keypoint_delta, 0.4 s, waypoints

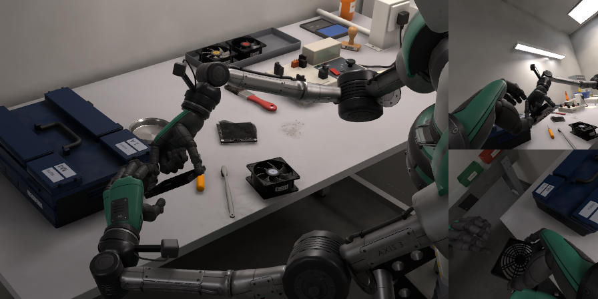R -62 804 1188, 16 54 -82, -85 50 16, 65, tips 16 -8 124, 15 100 125, 6 45 63, -10 42 57, -22 41 51. L -91 769 1102, 37 36 85, 30 82 -48, 40, tips 15 -19 124, 21 -74 125, 4 -74 125, -12 -75 122, -27 -77 109. Camera 965, 2 53 85, 100 -4 0

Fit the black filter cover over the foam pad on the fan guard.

R499498497489503501515489495t501521502i500486503m500500500r500499500l501498502 L504505508497499502503505498t500500500i500500500m500500500r500500500l500501500
